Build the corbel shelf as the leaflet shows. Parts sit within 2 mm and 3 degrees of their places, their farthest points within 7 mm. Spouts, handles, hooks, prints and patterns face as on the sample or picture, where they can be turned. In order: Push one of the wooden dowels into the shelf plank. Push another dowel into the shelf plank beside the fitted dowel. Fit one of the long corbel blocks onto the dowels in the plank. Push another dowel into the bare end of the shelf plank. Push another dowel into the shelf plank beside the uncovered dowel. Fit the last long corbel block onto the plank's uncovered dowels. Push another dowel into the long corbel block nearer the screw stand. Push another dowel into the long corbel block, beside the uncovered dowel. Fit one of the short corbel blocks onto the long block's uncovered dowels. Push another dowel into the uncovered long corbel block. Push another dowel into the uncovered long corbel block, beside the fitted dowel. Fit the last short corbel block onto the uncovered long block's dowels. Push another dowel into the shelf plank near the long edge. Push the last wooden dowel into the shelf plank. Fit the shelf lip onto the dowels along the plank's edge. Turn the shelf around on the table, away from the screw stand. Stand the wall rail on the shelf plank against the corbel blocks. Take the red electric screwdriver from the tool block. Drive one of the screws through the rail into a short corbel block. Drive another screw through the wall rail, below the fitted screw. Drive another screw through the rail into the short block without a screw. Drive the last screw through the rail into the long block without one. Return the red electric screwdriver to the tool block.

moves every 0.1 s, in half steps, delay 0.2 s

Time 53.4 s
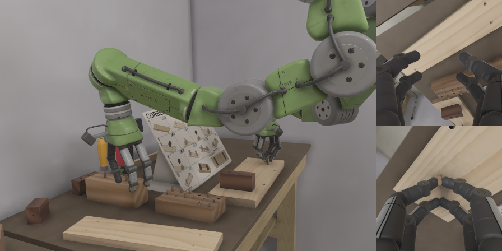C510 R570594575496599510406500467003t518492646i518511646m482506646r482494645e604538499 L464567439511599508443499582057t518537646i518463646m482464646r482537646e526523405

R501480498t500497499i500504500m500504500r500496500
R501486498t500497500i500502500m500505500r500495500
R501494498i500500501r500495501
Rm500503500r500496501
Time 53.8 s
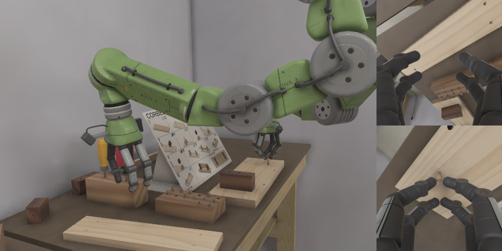C510 R570591575496599510406500467010t518488646i518514646m482509646r482492645e604538498 L464567439511599508443499582057t518537646i518463646m482464646r482537646e526523405

Rt500503500i500498500m500498500r500501501
Rt500505500i500495500m500496501r500504501
Ri500495500
Rt500505500i500495500m500495500r500505500
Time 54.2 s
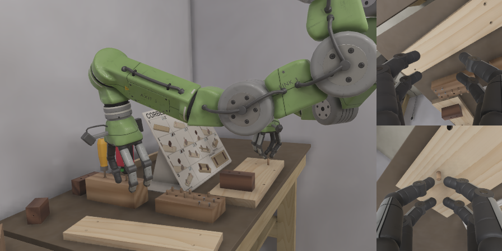C510 R570591575496599510406500467012t518487646i518514647m482513646r482487646e604538499 L464567439511599508443499582057t518537646i518463646m482464646r482537646e526523405

Rt500505500i500495500m500494500r500506500
Rt500505500i500495500
R501500498t500505498i500492497m500492497r500509497
R501508498t500523486i500466478m500466477r500534477
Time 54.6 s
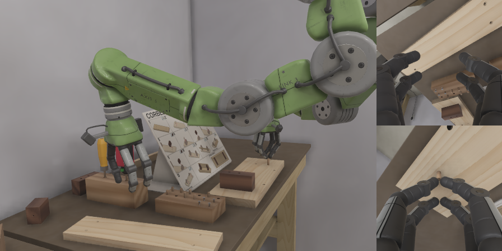C510 R570591575496599510406500467000t518493647i518509647m482508647r482492647e604538499 L464567439511599508443499582057t518537646i518463646m482464646r482537646e526523405

R501516498t500531478i500457465m500456464r500544464
R501520498t500528482i500461471m500460470r500540470
R501524498t500523486i500466477m500466476r500535476
R501526496t500519490i500471483m500471482r500529482
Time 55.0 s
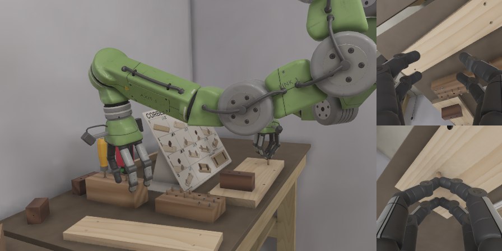C510 R570592575496599510406500467000t518497645i518506646m482505646r482495646e604538499 L464567439511599508443499582057t518537646i518463646m482464646r482537646e526523405

R501528496t500515493i500476488m500476487r500524487
R501524498t500510496i500482492m500482492r500518491
R501524496t500506498i500488495m500489495r500512495
Rt500504499i500490496m500491496r500510496
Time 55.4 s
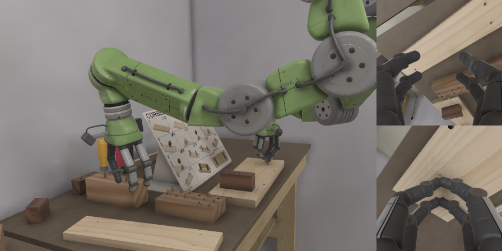C510 R570594575496599511406500467000t518497645i518507646m482505646r482495647e604538499 L464567439511599509443499582057t518537646i518463646m482464646r482537646e526523405

hold
R501520496r500510495
R501500496t500499500i500494497m500495497r500505497
R501478496t500492502i500502499m500504499r500496499
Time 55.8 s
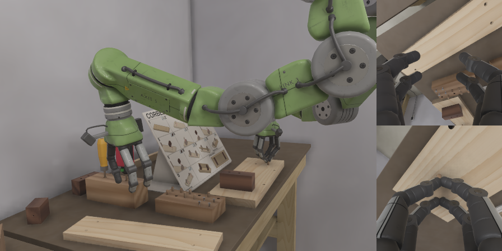C510 R570594575497599510406500467000t518497645i518508647m482506647r482494647e604538499 L464567439511599509443499582057t518537646i518463646m482464646r482537646e526523405

R499460497t501488501i500508499m500510499r500490499
R495450492t500490501i500509500m500510500r500490500
R480450475
R459454461
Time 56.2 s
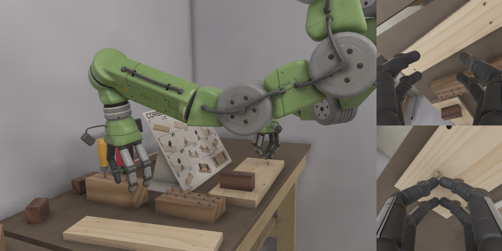C510 R570590575496599510406500467003t518490646i518509646m482509646r482491646e604538499 L464567440511599508443500582057t518537646i518463646m482464646r482537646e526523405

R435468445
R418482435
R411492425
R407494424498502499500e471494480
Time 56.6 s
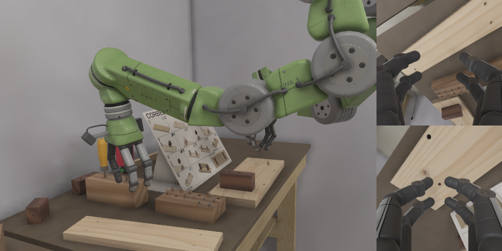C510 R563582569496599511406500467016t518484647i518516646m482516647r482484647e601537496 L464567439511599508443499582057t518537646i518463646m482464646r482537646e526523405

R408496422e468492483
R408494422e465494485
R408496420499500502500e463496486
R408496422499502502500e457492488
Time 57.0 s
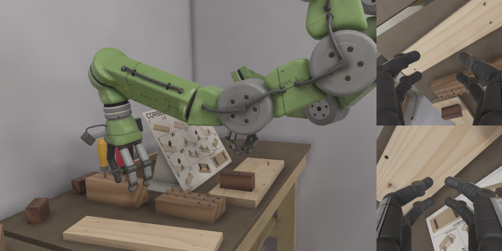C510 R541580551497599510405501468016t518484647i518516646m482516647r482484647e595536491 L464567439511599508443499582057t518537646i518463646m482464646r482537646e526523405

R408496422e454488487
R407494424
R407494424
R408494422499502502500 L503498499
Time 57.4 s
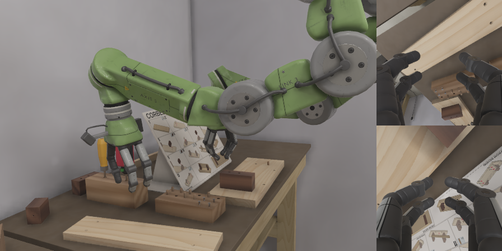C510 R520579534498599510405501469016t518484647i518516646m482516647r482484647e586534487 L464567439511599508443499582057t518537646i518463646m482464646r482537646e526523405

R408496420
R410496423
R419506433
R430518441
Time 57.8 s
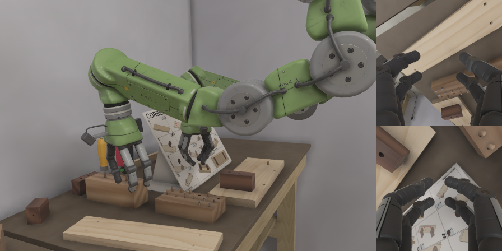C510 R502579519498599510405501470016t518484647i518516646m482516647r482484647e572530484 L464567439511599508443499582057t518537646i518463646m482464646r482537646e526523405

R452530458
R471536476
R488532491
R501522498
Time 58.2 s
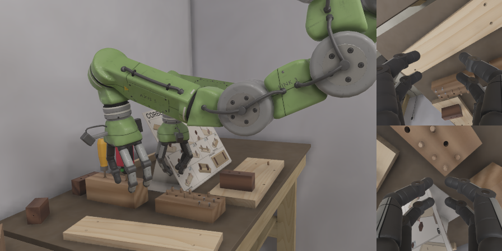C510 R484582504498599510405501470016t518484647i518516646m482516647r482484647e561523480 L464567439511599508443499582057t518537646i518463646m482464646r482537646e526523405

R504512501
hold
R504498501499502502500
hold
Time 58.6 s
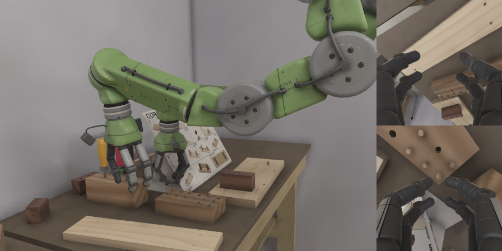C510 R482588503497599510405501470016t518484647i518516646m482516647r482484647e560523480 L464567439511599508443499582057t518537646i518463646m482464646r482537646e526523405

hold
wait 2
R504498501
R506498502
hold
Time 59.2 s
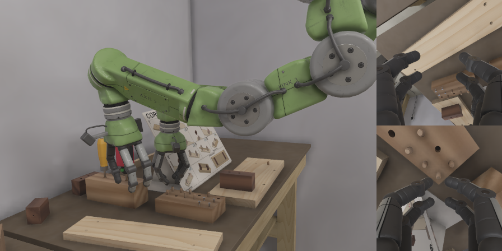C510 R482588503497599510404500471016t518484647i518516646m482516647r482484647e560523480 L464567439511599508443499582057t518537646i518463646m482464646r482537646e526523405

hold
hold
R502504501
R502510501
R504516501
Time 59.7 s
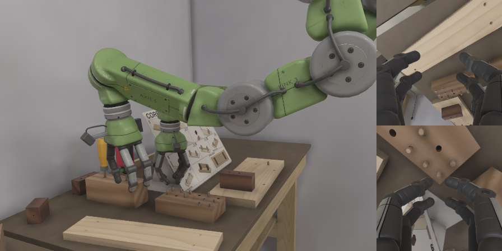C510 R482588503497599510404500471016t518484647i518516646m482516647r482484647e560524480 L464567439511599508443499582057t518537646i518463646m482464646r482537646e526523405

R502520501
R502518501
R503510499
R504504500
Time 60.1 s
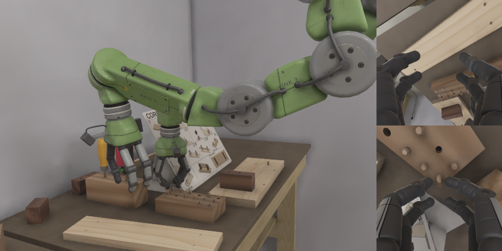C510 R482592503497599510404500471016t518484647i518516646m482516647r482484647e560524480 L464567439511599508443499582057t518537646i518463646m482464646r482537646e526523405

hold
hold
hold
Rt500505500i500495500m500495500r500505500
hold
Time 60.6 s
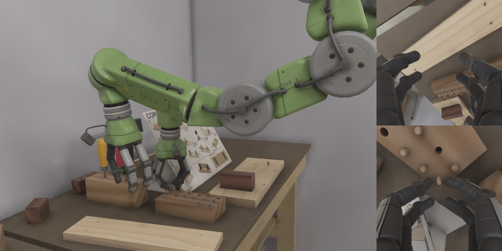C510 R482593503497599510404500471016t518484647i518516646m482516647r482484647e560524480 L464567439511599508443499582057t518537646i518463646m482464646r482537646e526523405

Rt500506500m500495500r500505500
Rt500506500i500495500m500495500r500506500
Rt500505500i500495500m500495500r500506500
Rt500501500i500499500m500495500r500506500
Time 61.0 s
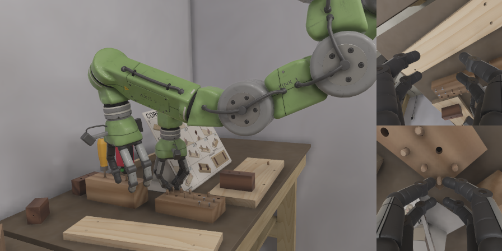C510 R482593503497599510404500471009t518488647i518513647m482513647r482487647e560524480 L464567439511599508443499582057t518537646i518463646m482464646r482537646e526523405

Ri500500499m500495500r500505499
Rt500505498i500495498m500497498r500503498
Rt500508497i500489496m500493496r500508496
Rt500512495i500484494m500488493r500512493
